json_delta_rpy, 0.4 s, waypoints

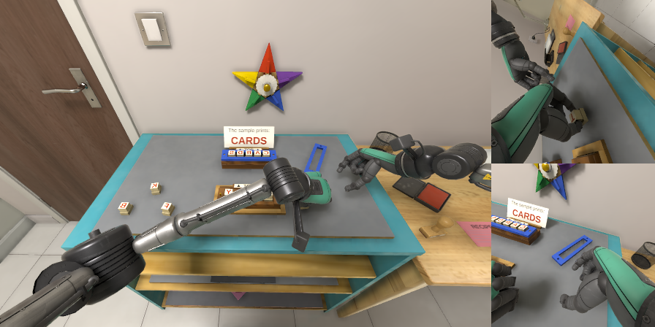R 509 -266 81, 1 46 -89, 100 -1 1, 34, tips 15 13 124, 15 81 125, 6 44 74, -10 40 66, -21 39 60. L 452 -148 45, 44 7 -90, -15 99 0, 6, tips 15 -32 124, 15 -62 125, 6 -44 68, -9 -40 60, -21 -40 54. Base. Head 1 36. Camera 145 2 473, 73 2 -69, 2 -100 0

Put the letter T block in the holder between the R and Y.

{"right": {"position": {"x": -0.2, "y": 0.5, "z": 0.1}, "thumb": {"thumb_x": 0.1, "thumb_y": -0.5, "thumb_z": 0.5}, "index": {"index_x": 0.0, "index_y": 0.2, "index_z": 0.0}, "middle": {"middle_x": 0.0, "middle_y": 0.2, "middle_z": -0.4}, "ring": {"ring_x": 0.0, "ring_y": 0.0, "ring_z": -0.8}, "little": {"little_x": 0.2, "little_y": 0.0, "little_z": 0.1}}, "left": {"position": {"x": 2.8, "y": 25.5, "z": 23.6}, "rotation": {"roll": 0.0, "pitch": -0.1, "yaw": -14.2}, "grip": 0.00, "thumb": {"thumb_x": 1.0, "thumb_y": -15.4, "thumb_z": -5.1}, "index": {"index_x": 2.0, "index_y": 14.0, "index_z": -4.0}, "middle": {"middle_x": 0.0, "middle_y": -0.1, "middle_z": -4.9}, "ring": {"ring_x": 0.0, "ring_y": -1.0, "ring_z": -3.0}, "little": {"little_x": -0.3, "little_y": -1.0, "little_z": -3.4}}, "base": {"forward": -0.6, "left": 0.0, "turn_left": 0.0}, "head": {"pan": -0.1, "tilt": -0.2}}
